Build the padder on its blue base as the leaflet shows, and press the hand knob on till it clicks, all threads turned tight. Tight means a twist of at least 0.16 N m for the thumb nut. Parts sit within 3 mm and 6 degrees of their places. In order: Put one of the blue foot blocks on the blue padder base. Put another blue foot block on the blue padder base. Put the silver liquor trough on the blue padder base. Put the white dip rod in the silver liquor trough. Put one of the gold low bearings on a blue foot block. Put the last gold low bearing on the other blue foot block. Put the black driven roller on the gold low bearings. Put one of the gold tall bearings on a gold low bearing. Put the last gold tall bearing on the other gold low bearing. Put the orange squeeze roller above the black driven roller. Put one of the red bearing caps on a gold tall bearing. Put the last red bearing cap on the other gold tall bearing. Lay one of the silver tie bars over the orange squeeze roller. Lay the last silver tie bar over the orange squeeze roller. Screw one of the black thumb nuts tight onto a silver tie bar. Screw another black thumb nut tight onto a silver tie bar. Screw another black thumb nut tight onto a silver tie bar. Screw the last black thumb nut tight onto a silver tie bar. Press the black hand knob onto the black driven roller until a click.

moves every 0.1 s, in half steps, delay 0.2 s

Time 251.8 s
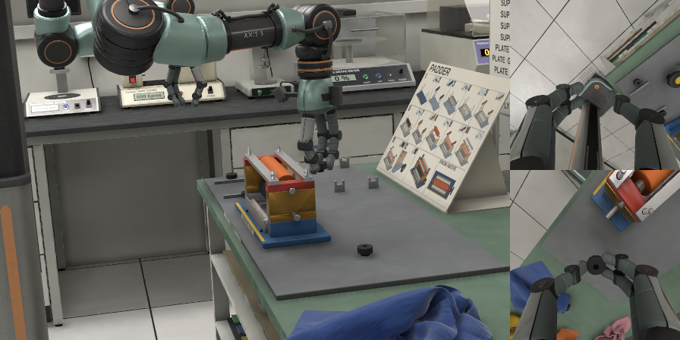C514 R523583610501600500545500589017t500482645i512517646m488515646e451522575 L452580789500600500583500445032t500525646i512476647m488476647e376538773

R471498552500422500500t500522490i500481492m500483493
R471498552500422500500t500523489m500482492
R469500551500422500500
R470500550502422501500
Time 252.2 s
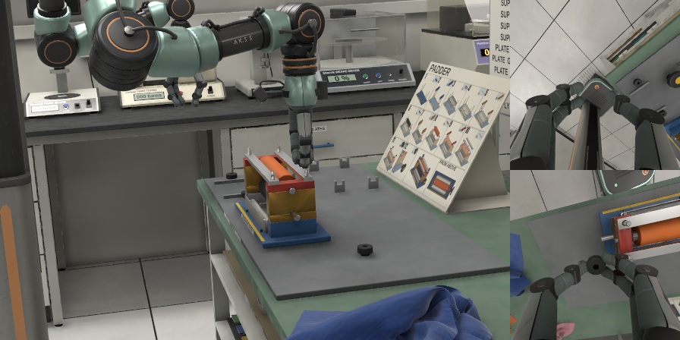C514 R517583620500600500490500599017t500482645i512517646m488515646e447529582 L452580789500600500583500445032t500525646i512476647m488476647e376538773

R469498551502422501500
R472498551500424500500
R476502544500434500500
R480508532500450500500
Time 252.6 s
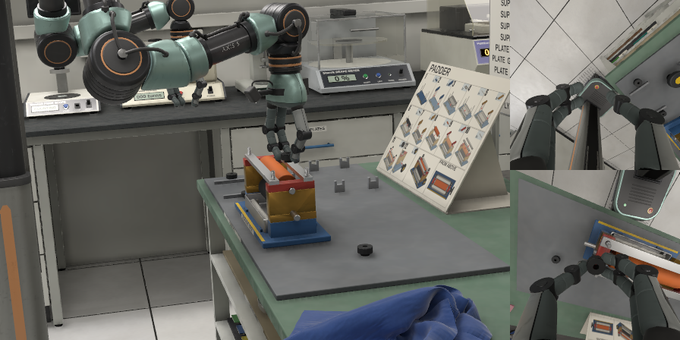C514 R510583631500600501438500578017t500482645i512517646m488515646e442536592 L452580789500600500583500445032t500525646i512476647m488476647e376538773

R488508518500470500500t500520491i500482493m500484494
R494504506t500515494i500486495m500488496
hold
R499500497500500500500m500487495
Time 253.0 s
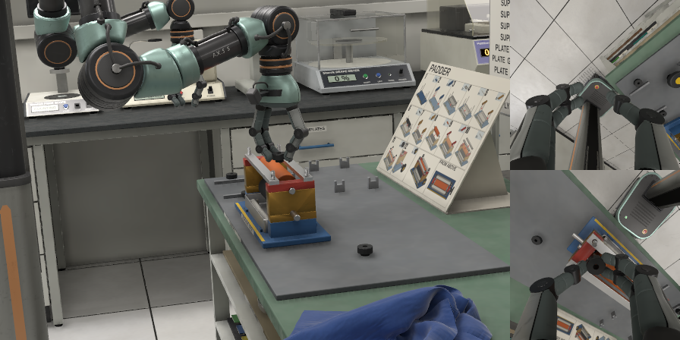C514 R507584638500600500417500555017t500482645i512517646m488515646e438541601 L452580789500600500583500445032t500525646i512476647m488476647e376538773

hold
hold
hold
hold
R491500488
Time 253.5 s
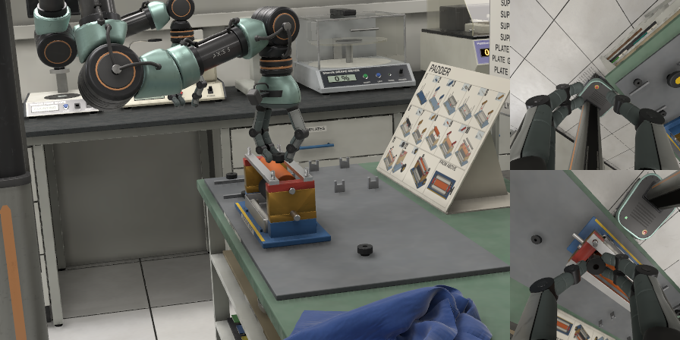C514 R507585637500600500416500555017t500482645i512517646m488516646e438541602 L452580789500600500583500445032t500525646i512476647m488476647e376538773

R485502478502500501500
R482504474
R485502478502500501500
R489504487502500501500
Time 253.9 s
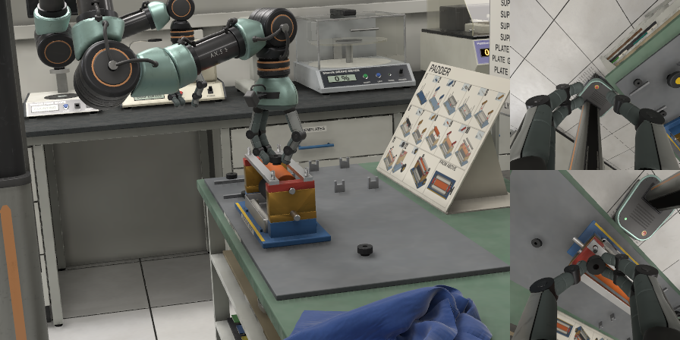C514 R505585635499600501416499555017t500482645i512517646m488516646e437540598 L452580789500600500583500445032t500525646i512476647m488476647e376538773

R496506495
R498508499
R498508499
R497510501
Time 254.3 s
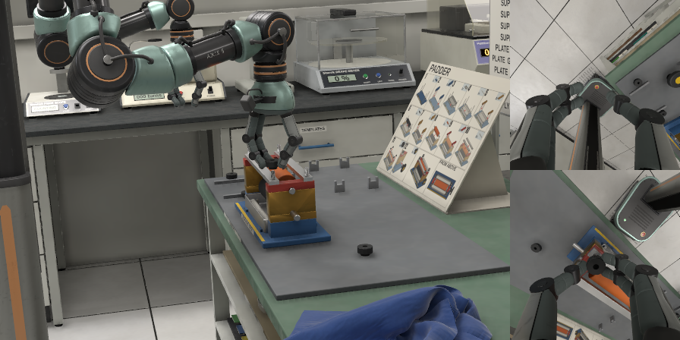C514 R504587632499600502416498555017t500482645i512517646m488516646e436538593 L452580789500600500583500445032t500525646i512476647m488476647e376538773

R497510498
R498506499
hold
hold
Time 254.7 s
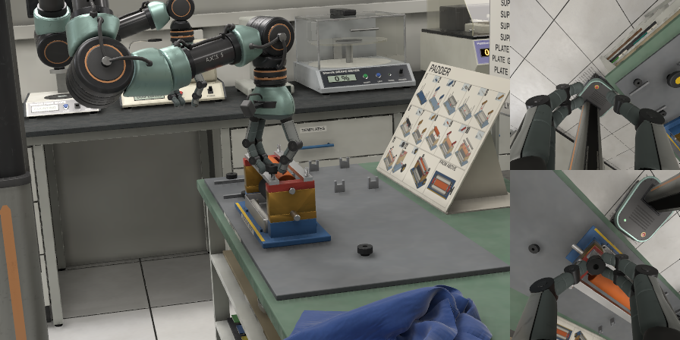C514 R504589632499600501416498555017t500482645i512517646m488516646e435538594 L452580789500600500583500445032t500525646i512476647m488476647e376538773

hold
R498506499
R498512499500508500500
R498508499500546500500
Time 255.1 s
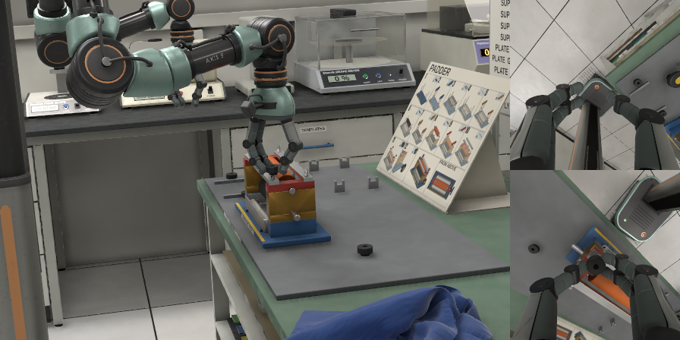C514 R504589632499600501416498555017t500482645i512517646m488516646e435539594 L452580789500600500583500445032t500525646i512476647m488476647e376538773

R499504497500586500500t500517493i500485494m500486495
R497504496499610502500t500519492i500483493m500485494
R497504496499614502500t500522490i500481492m500483493
R497504496499614502500m500482493
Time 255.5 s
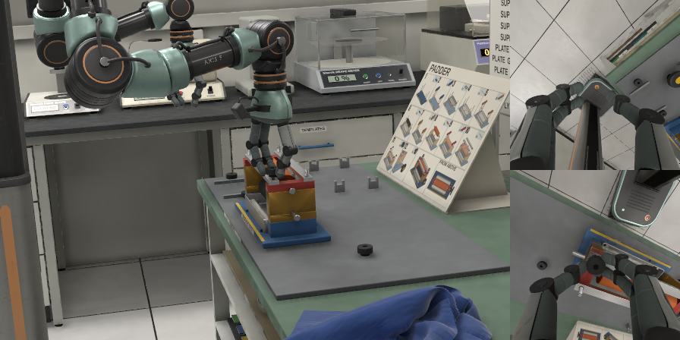C514 R504590632499600502445498584017t500482645i512517646m488515646e434539594 L452580789500600500583500445032t500525646i512476647m488476647e376538773

R497504498499614502500t500523490i500481492
R497504498499614502500m500482493
R497502498499616502500
R497502498499614502500
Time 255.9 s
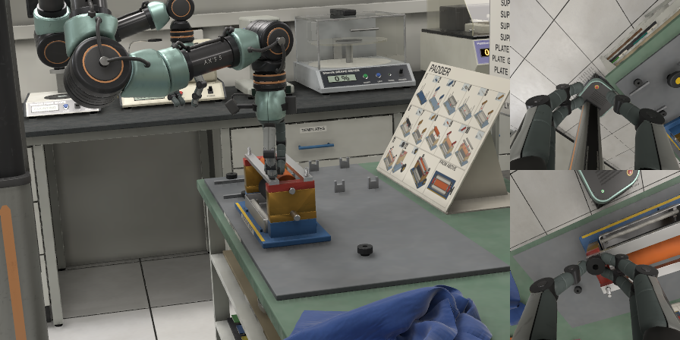C514 R504590632499600502524499597017t500482645i512517646m488515646e434538594 L452580789500600500583500445032t500525646i512476647m488476647e376538773

R496504500499614502500
R496502500499612502500
R496502500499612502500
R496502500499616502500
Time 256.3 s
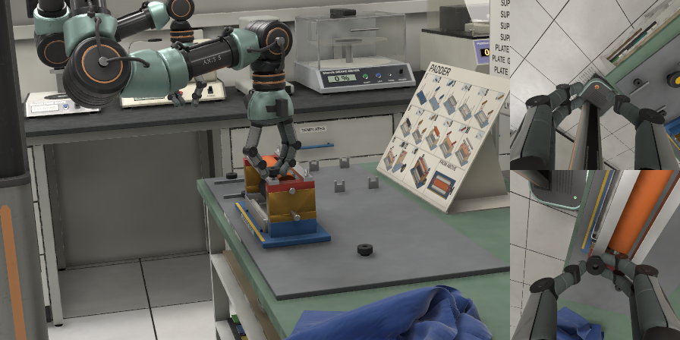C514 R503590632499600501592500540017t500482645i512517646m488515646e434538594 L452580789500600500583500445032t500525646i512476647m488476647e376538773

R495502502499614502500
R496502503501614503500
R496502503501614503500
R496502503499612502500
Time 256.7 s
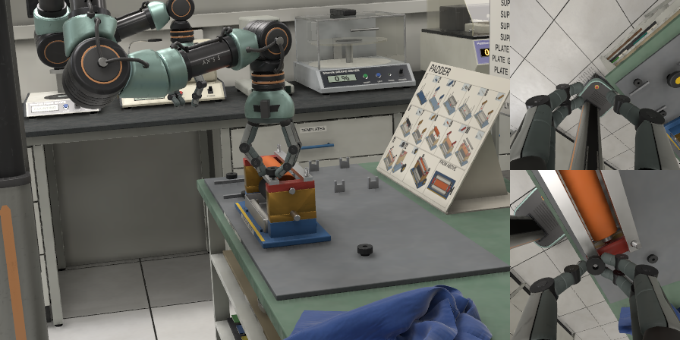C514 R503590632499600501595501468017t500482645i512517646m488515646e434539594 L452580789500600500583500445032t500525646i512476647m488476647e376538773

R496502503499614502500
R498502503499616502500
R499502502499614502500
R499502502501614503500
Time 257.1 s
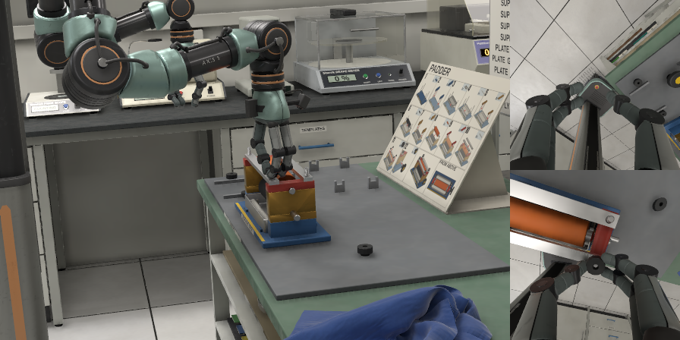C514 R503590632499600501533501405017t500482645i512517646m488515646e433539595 L452580789500600500583500445032t500525646i512476647m488476647e376538773

R499502502501614503500
R501502503499612502500
R502502501499608502500
R500502500499566502500
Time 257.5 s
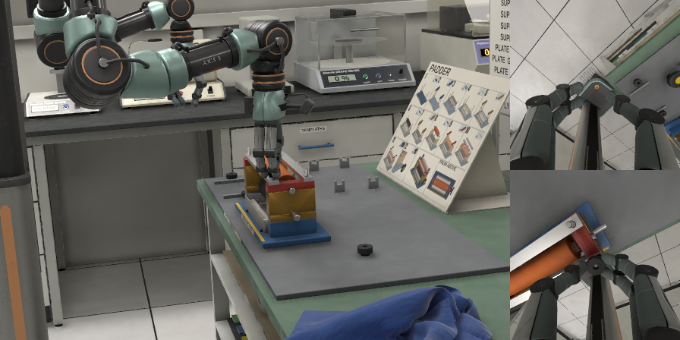C514 R503590633499600501462501408017t500482645i512517646m488515646e434539595 L452580789500600500583500445032t500525646i512476647m488476647e376538773

R500502500500528500500
hold
hold
Rt500517493i500485495m500486495
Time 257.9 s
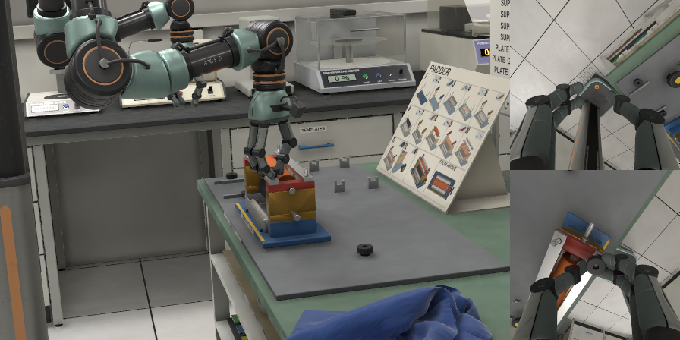C514 R503590633499600501429500430017t500482645i512517646m488515646e434539595 L452580789500600500583500445032t500525646i512476647m488476647e376538773

R500502500500502500500t500506498i500495499m500495499
R500500500t500499500i500501500m500501500
R500498500497494498500t500498500i500502500m500502500
R500498500497454496500t500497500i500503500m500503500
R498500499501410498500t500496500i500504500m500504500
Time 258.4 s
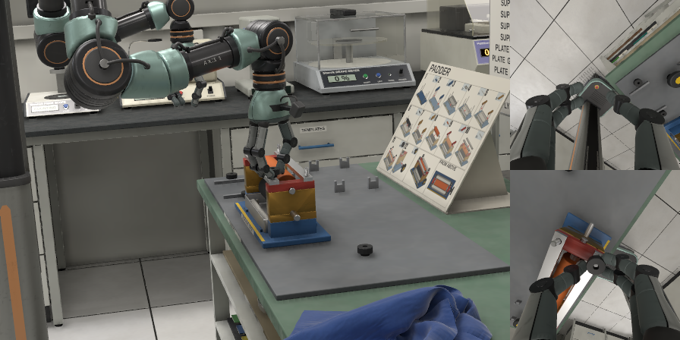C514 R503590633499600501428500430020t500480645i512518646m488517647e434539595 L452580789500600500583500445032t500525646i512476647m488476647e376538773

R498498499500388500500t500497500
R497498498500384500500
R496498500500386500500i500500499
R496500500500386500500i500500499m500503500
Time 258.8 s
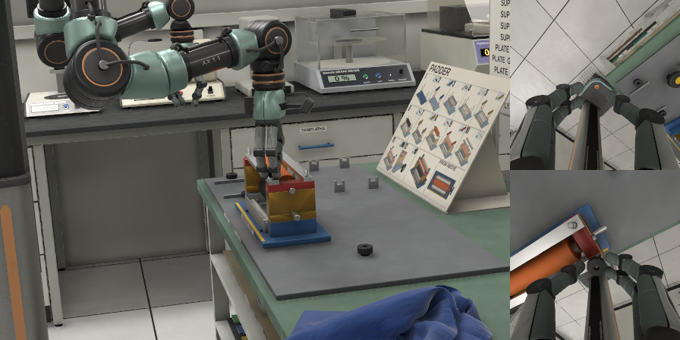C514 R504590633500600500484500401027t500477645i512522646m488521647e433540596 L452580789500600500583500445032t500525646i512476647m488476647e376538773

R496498500500384500500t500499500i500501500
R497498498500384500500
R497498496500384500500i500501501
R497500496500382500500t500499500i500501501
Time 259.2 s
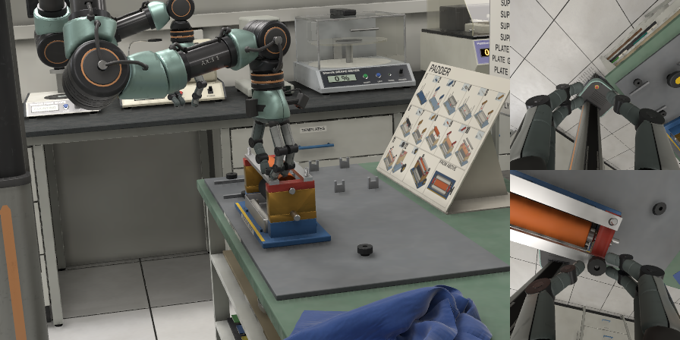C514 R503590633500600500563500422029t500476645i512523646m488523647e433540596 L452580789500600500583500445032t500525646i512476647m488476647e376538773

R497500496500384500500
R497500498500384500500
R497498498500384500500
R499498497500382500500
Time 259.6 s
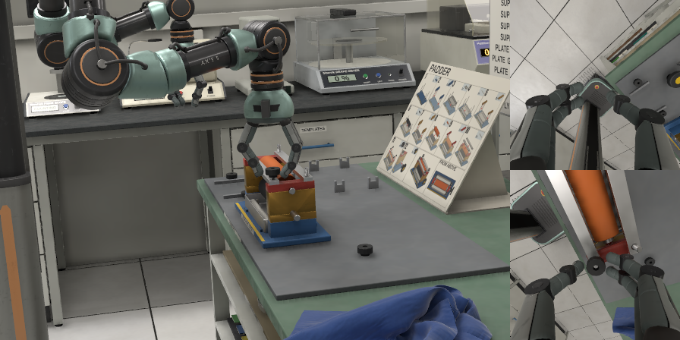C514 R503590632500600500600500495031t500475645i512524647m488524647e433539595 L452580789500600500583500445032t500525646i512476647m488476647e376538773

R499498497500384500500
R499498497500382500500
R499498497500382500500
R501500498498384499500
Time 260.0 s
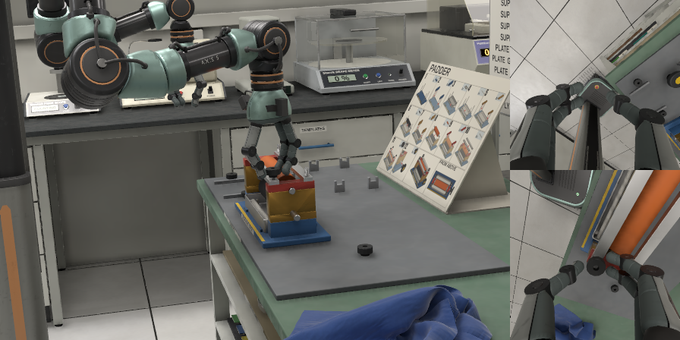C514 R503590632500600500569500572031t500475645i512524647m488524647e433539594 L452580789500600500583500445032t500525646i512476647m488476647e376538773

R501500498498384499500
R500498500500384500500
R500498500500382500500
R500498500500384500500
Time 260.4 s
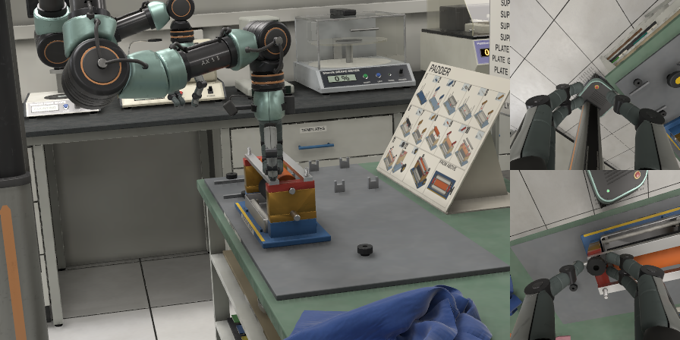C514 R503590632500600500491500600031t500475645i512524647m488524647e433539595 L452580789500600500583500445032t500525646i512476647m488476647e376538773

R500498500500386500500
R500498500500386500500
R500498500498382499500
R499498502498384499500
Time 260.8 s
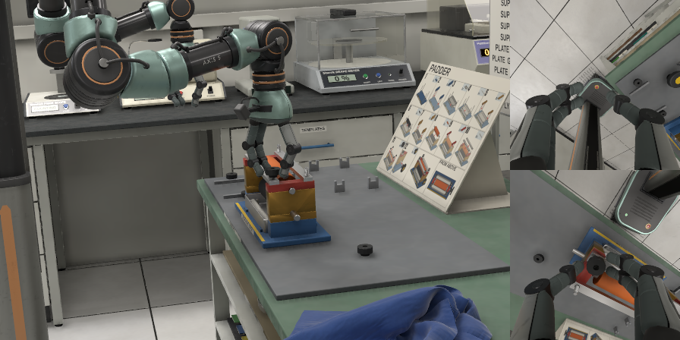C514 R504590632500600500420500559031t500475645i512524647m488524647e434539595 L452580789500600500583500445032t500525646i512476647m488476647e376538773

R498498503500386500500
R497498501500418500500
R498498499500464500500
hold
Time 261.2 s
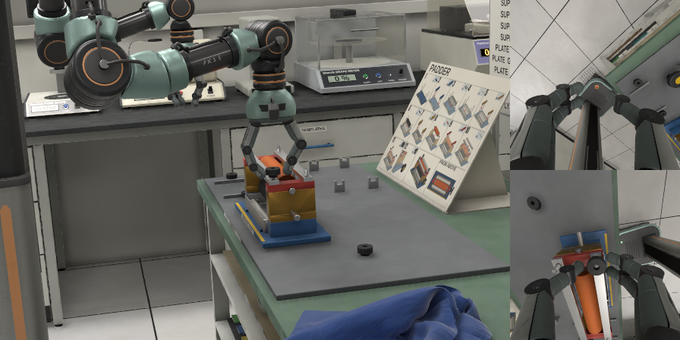C514 R504590632500600500403500477031t500475645i512524647m488524647e434539596 L452580789500600500583500445032t500525646i512476647m488476647e376538773

hold
Rt500501500i500498500m500498500
R497500501t500504500i500495500m500495500
Ri500495500m500495500
Rt500504500i500495500m500495500
Rt500504500i500495500m500495500
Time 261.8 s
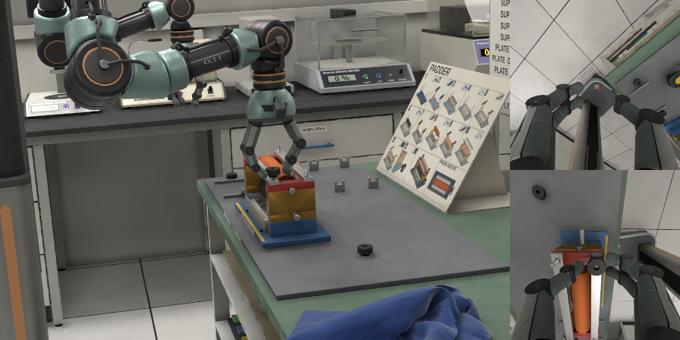C514 R504590632500600500404500474029t500476645i512522647m488522647e434539596 L452580789500600500583500445032t500525646i512476647m488476647e376538773

Rt500504501i500499500m500495500
Rt500504501m500498500
Rt500505498i500494498m500495498
Rt500514493i500486495m500488495
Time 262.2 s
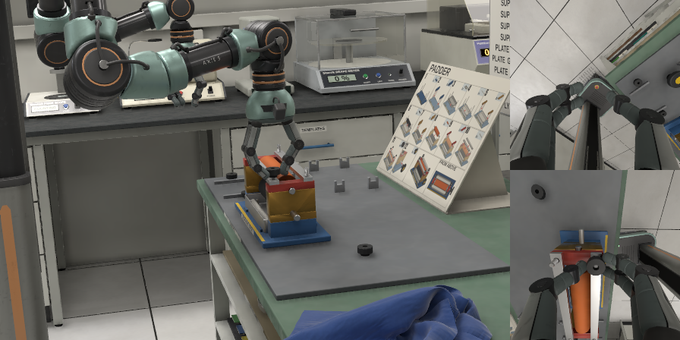C514 R504590632500600500404500474020t500481645i512519647m488517647e433539596 L452580789500600500583500445032t500525646i512476647m488476647e376538773

Rt500516492i500484494m500485494
hold
R498496499500532500500t500516493i500485495m500486495
R498496499500580500500
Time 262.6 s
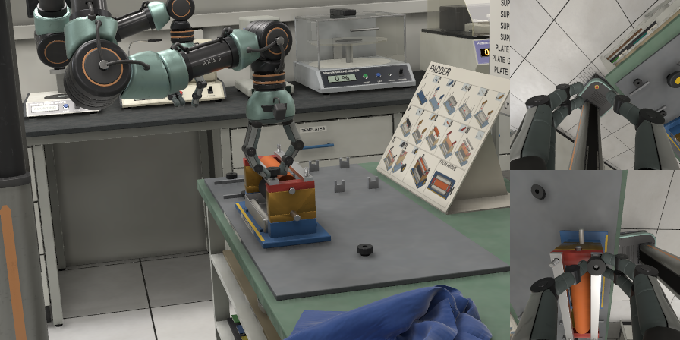C514 R504591632500600500404500474016t500483645i512517646m488516646e433539596 L452580789500600500583500445032t500525646i512476647m488476647e376538773

R498498499501608498500
R497496498501616498500
R497496498500616500500t500519492i500484494m500484494
R497498498500618500500t500520491i500483494
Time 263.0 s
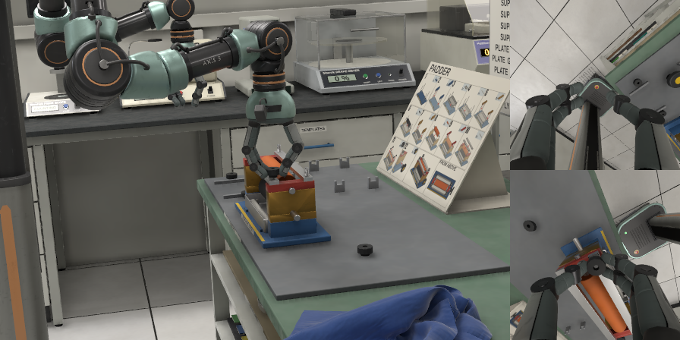C514 R504591632500600500405500530016t500483645i512517646m488516646e433539596 L452580789500600500583500445032t500525646i512476647m488476647e376538773

R497496498500618500500t500524488i500481492m500481492
R497496498500616500500
R496496500500616500500
R496496500500614500500i500481492
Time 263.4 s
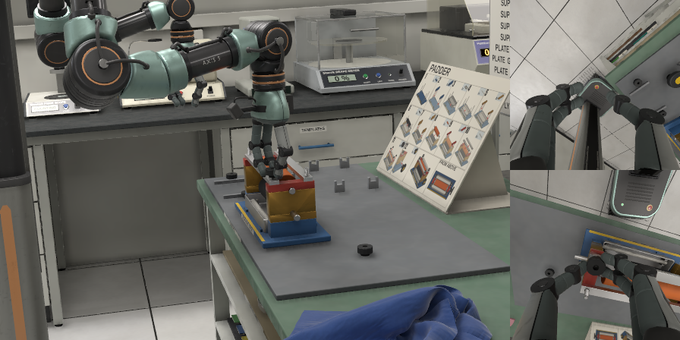C514 R504591632500600500461500592016t500483645i512516646m488515646e433539595 L452580789500600500583500445032t500525646i512476647m488476647e376538773

R496496500501616498500t500522490i500482493m500483493
R495496502500616500500t500523488i500481492m500481492
R495496502500618500500
R495496502500616500500
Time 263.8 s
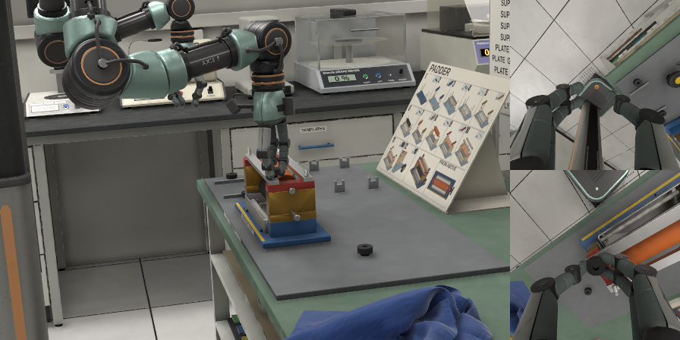C514 R503591632500600500552500586016t500483645i512516646m488515646e433539595 L452580789500600500583500445032t500525646i512476647m488476647e376538773

R495496502500616500500
R496496503500618500500
R496496503500616500500
R496496503500616500500
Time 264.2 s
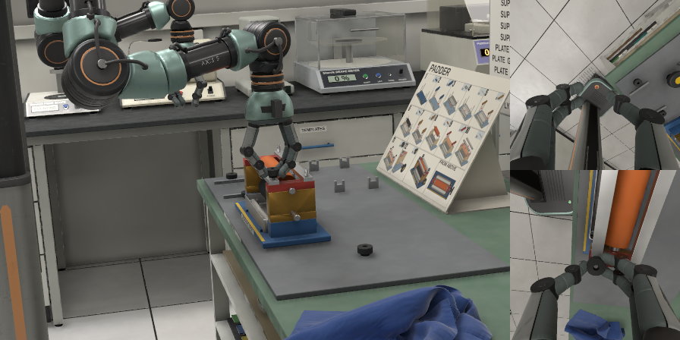C514 R503591632500600500596500528015t500483644i512516646m488515646e433539595 L452580789500600500583500445032t500525646i512476647m488476647e376538773

R498496503500614500500
R498496503500616500500
R498496503500616500500
R498496503500618500500
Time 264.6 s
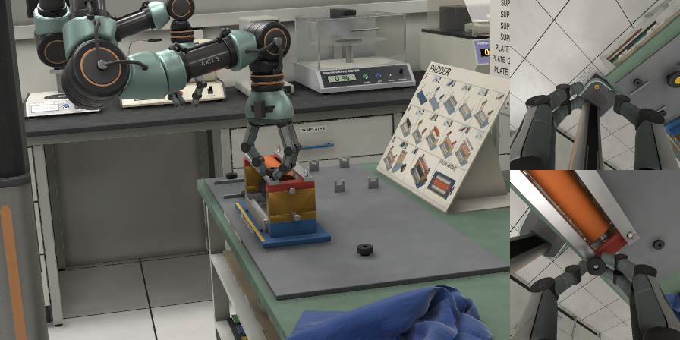C514 R503591632500600500585500447015t500483644i512516646m488515646e433539595 L452580789500600500583500445032t500525646i512476647m488476647e376538773

R499496502500618500500
R499496502501618498500
R499494502501616498500
R500494500500614500500
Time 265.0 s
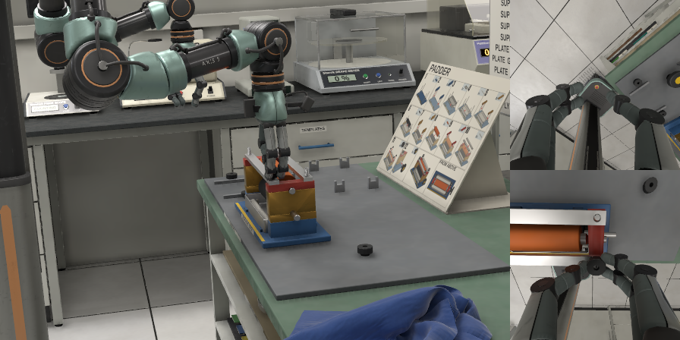C514 R503591633500600500515500401015t500483644i512516646m488515646e433540596 L452580789500600500583500445032t500525646i512476647m488476647e376538773

R500496500500618500500
R500496500500598500500
R500494500501552498500
hold
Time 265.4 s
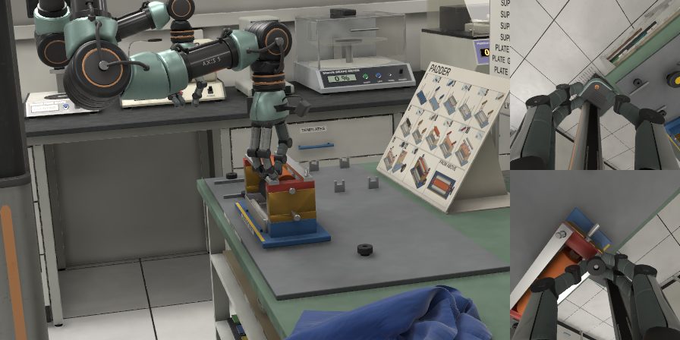C514 R504591633500600500438500422015t500483644i512516646m488515646e433540596 L452580789500600500583500445032t500525646i512476647m488476647e376538773

R497494501500502500500
hold
Rt500520491i500483493m500484493
Rt500511496i500491497m500491497
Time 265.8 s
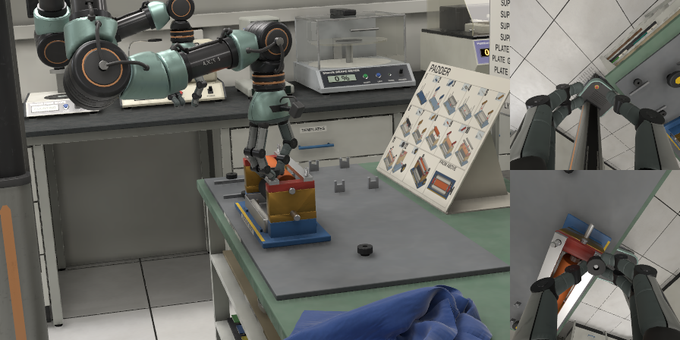C514 R504591633500600500428500431015t500483644i512516646m488515646e433540596 L452580789500600500583500445032t500525646i512476647m488476647e376538773

R497494501501502498500t500501500i500499500m500499500
R499496502t500499500i500501500m500501500
R499498502500502500500t500498500i500502500m500502500
R497500501500480500500t500497499i500503499m500503499
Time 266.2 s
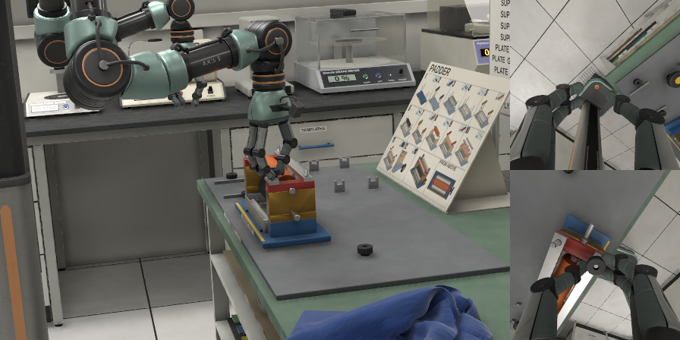C514 R504591633500600500427500432019t500481645i512518647m488517647e433539596 L452580789500600500583500445032t500525646i512476647m488476647e376538773

R497500501500436500500t500495499i500505499m500506499
R496500500500398500500t500496500i500505499m500507499
R496498500500384500500t500497501i500504500m500506500
R497498498500386500500t500498501i500501500m500503500
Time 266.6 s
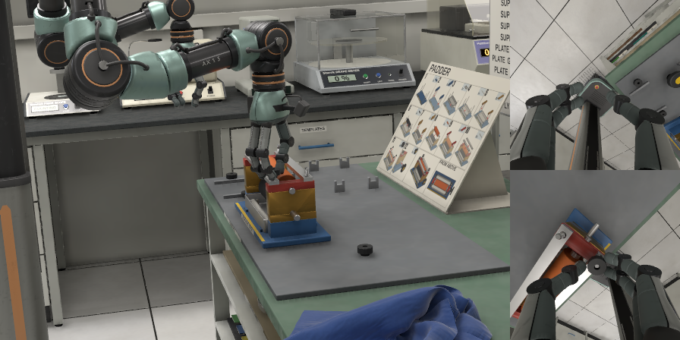C514 R504591633500600500451500413026t500478644i512522646m488521646e433540596 L452580789500600500583500445032t500525646i512476647m488476647e376538773

R497498498500386500500m500500501
R497500498500384500500
R497500498500382500500
R495498497500382500500m500499500
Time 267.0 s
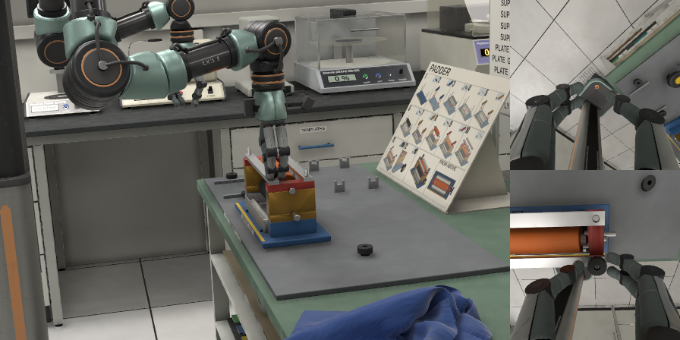C514 R503591633500600500532500405032t500475645i512524646m488525647e433540596 L452580789500600500583500445032t500525646i512476647m488476647e376538773

R495498497500386500500
R497498496500382500500
R499500497500384500500
R499500497500386500500
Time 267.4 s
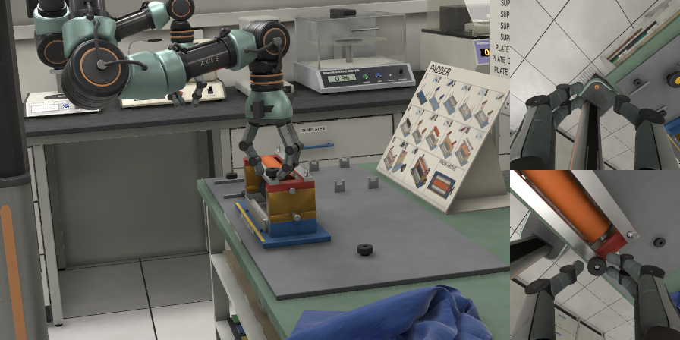C514 R503591633500600500593500463031t500475645i512524646m488524647e433539596 L452580789500600500583500445032t500525646i512476647m488476647e376538773

R498498499500384500500
R497498496500384500500
R497498496500384500500
R499498497500382500500
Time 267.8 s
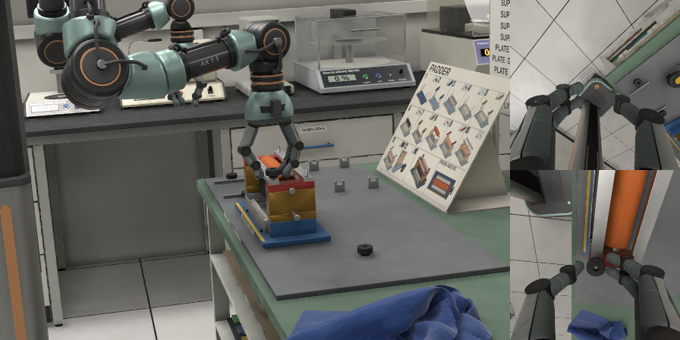C514 R503591632500600500590500544031t500475645i512524646m488524647e433539595 L452580789500600500583500445032t500525646i512476647m488476647e376538773

R501498498500384500500
R501498498500384500500
R500498500500382500500
R500498500500382500500
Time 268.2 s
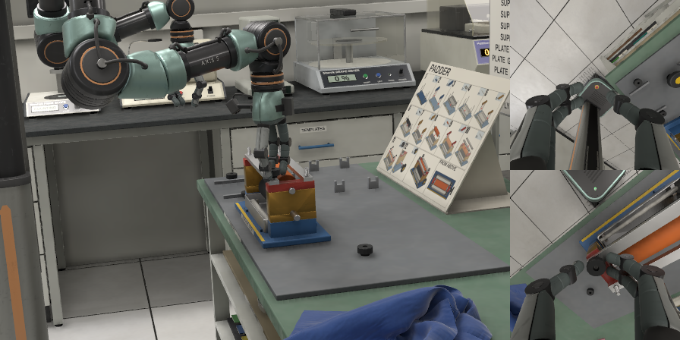C514 R503591632500600500516500599031t500475645i512524646m488524647e433539595 L452580789500600500583500445032t500525646i512476647m488476647e376538773

R500498500500384500500
R500498500500382500500
R500498500500384500500
R500500500500384500500
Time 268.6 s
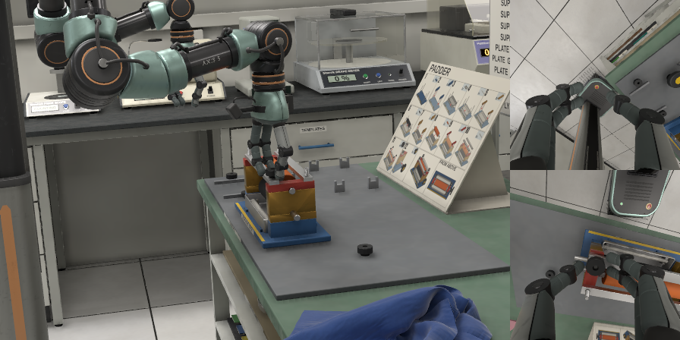C514 R504591632500600500444500583031t500475645i512524646m488524647e433539595 L452580789500600500583500445032t500525646i512476647m488476647e376538773

R499500502500386500500
R499498502501382498500
R499498502501396498500
R497498501500436500500
